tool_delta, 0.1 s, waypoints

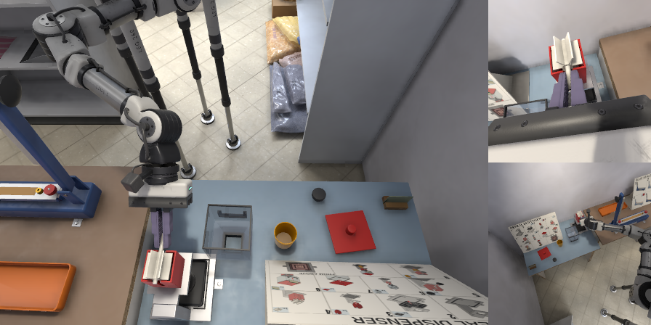R -187 557 157, -4 61 -79, -100 0 4, 6. Base. Camera 1525, -4 86 51, 100 5 0

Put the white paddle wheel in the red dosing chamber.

R491500506501502500494
